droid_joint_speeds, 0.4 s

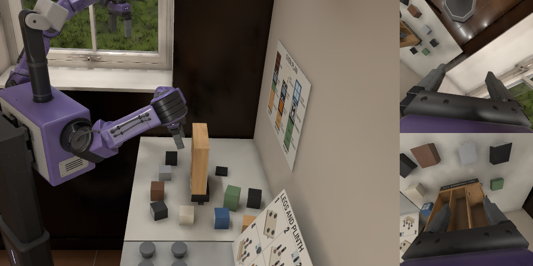R joints 137 42 43 116 -59 -84 132, 492 -230 219, 23 -21 -95, 72 70 2, 76. L joints 153 3 18 44 45 -143 67, 526 201 565, 0 0 -100, 0 100 0, 94. Torso joints 829. Base. Camera -461 -1190 1069, 64 57 -51, 69 -72 5

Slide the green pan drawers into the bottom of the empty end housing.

[0.36, 0.20, 0.05, -0.38, 0.77, -0.57, -0.32, 0.20, 0.00, 0.00, 0.00, 0.01, -0.01, 0.02, -0.01, 0.00, 0.002, 0.000, 0.000, 0.000]
